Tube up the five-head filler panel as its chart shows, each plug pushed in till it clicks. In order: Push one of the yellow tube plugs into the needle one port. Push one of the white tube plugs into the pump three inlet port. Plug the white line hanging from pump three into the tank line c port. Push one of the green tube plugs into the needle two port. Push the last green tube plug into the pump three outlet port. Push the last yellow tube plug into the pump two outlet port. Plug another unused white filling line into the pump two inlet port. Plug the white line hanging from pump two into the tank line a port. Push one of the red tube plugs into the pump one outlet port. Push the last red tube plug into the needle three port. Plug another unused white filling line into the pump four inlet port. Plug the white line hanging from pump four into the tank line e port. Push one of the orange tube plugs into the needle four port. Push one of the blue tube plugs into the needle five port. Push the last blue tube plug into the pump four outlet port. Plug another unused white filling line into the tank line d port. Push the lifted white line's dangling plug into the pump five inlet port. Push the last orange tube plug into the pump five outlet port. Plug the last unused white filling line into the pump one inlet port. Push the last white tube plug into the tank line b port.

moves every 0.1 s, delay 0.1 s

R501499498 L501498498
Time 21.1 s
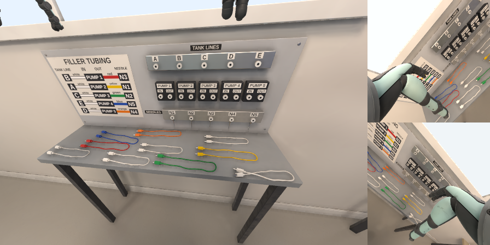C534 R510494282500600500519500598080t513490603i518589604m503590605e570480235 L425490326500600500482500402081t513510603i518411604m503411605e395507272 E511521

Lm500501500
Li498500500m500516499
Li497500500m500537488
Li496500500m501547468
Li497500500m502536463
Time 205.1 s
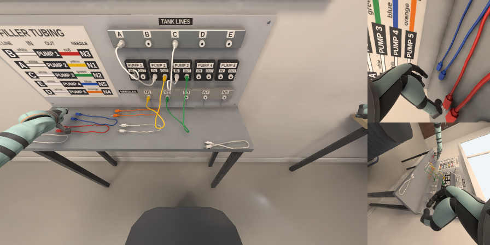C550 R610556301511588545403500525000t515530591i516548592m505536562e634566227 L344619354446582519503524403049t513501602i512416604m505464562e371575251 E500543

L500498505t500507500
L500498503
L501498502
hold
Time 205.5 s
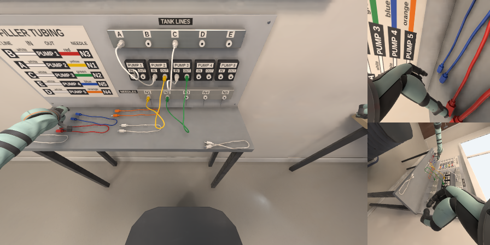C550 R610556301511588545403500525000t515530591i516548592m505536562e634566227 L344619356446582519503524403061t513511603i512411604m505464562e372576253 E500543

hold
hold
L500503497
L500508496
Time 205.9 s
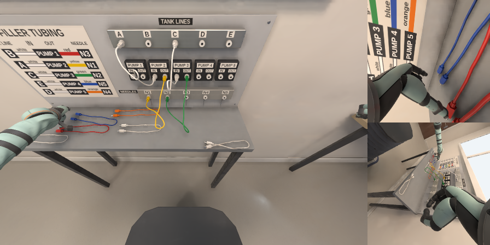C550 R610556301511588545403499525000t515530591i516548592m505536562e634566227 L344619356446582519503524403061t513511603i512411604m505464562e372576253 E500543

L500509497
L500507498
L500504498
L500502497
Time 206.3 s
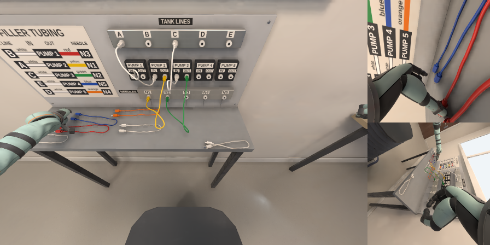C550 R610556301511588545403499525000t515530591i516548592m505536562e634566227 L344623356446582519503524403060t513510603i512411604m505464562e372578252 E500543

L499500495
L497499492
L495498491
L493498490
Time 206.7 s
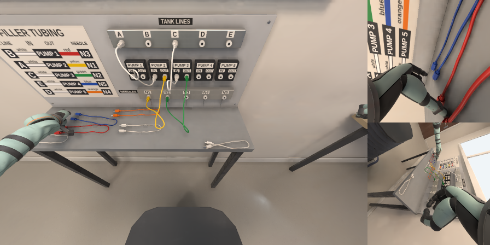C550 R610556301511588545403499525000t515530591i516548592m505536562e634566227 L343623353446582519503524403060t513510603i512411604m505464562e371577250 E500543

L493499491
L495499492
hold
L499497498
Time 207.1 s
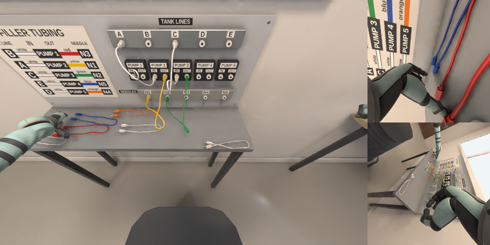C550 R610556301511588545403499525000t515530591i516548592m505536562e634566227 L341623350446582519503524403060t513510603i512411604m505464562e370576248 E500543

L501494500
L502489502
L503485502
L502485501t500498501i500503501
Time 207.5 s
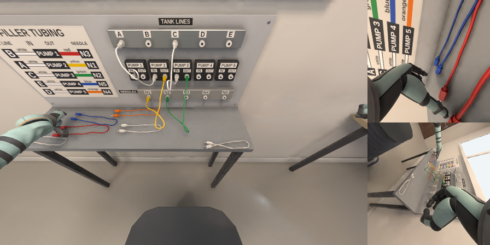C550 R610556301511588545403500525000t515530591i516548592m505536562e634566227 L342620351446582519503524403060t513510603i512411604m505464562e370574248 E500543

L501491499498498500500t500493501i500508501
L500499496496496501500t500490498i500512496
L500503495495496502500t500488494i500512490
L500503496495496502500i500511487
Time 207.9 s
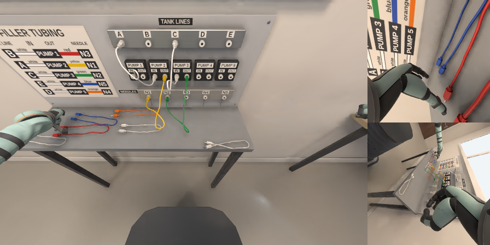C550 R610556301511588545403500525000t515530591i516548592m505536562e634566227 L342619350444582512507519402044t512501602i513425601m505464562e370574249 E500543

L500503495495496502500i501509490
L500503495495496502500t496502492i501510495
L500503495495496502500t499504490i501510499
L500502495496496502500t499501488i501505500
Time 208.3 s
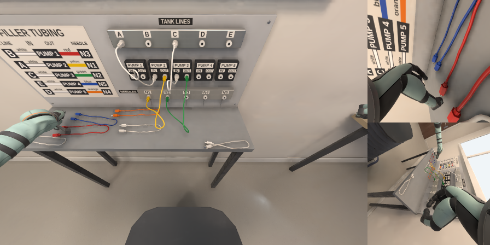C550 R610556301511588545403500525000t515530591i516548592m505536562e634566227 L341621348441581502513512402030t513493599i514438591m505464562e371575251 E500543

L500501497498497501500t500494492i501505500
Lt500490495i500504500
Lt501490497i500503500
Lt500495499
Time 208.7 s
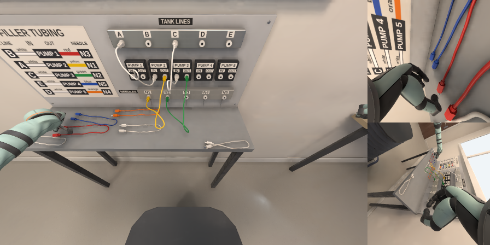C550 R610556301511588545403500525000t515530591i516548592m505536562e634566227 L341621347441581499515510402019t513485591i514443592m505464562e371575252 E500543

hold
Lt500498500
Lt501496500
L500499499t501496500
L500506498505500501500t500498499i500503499
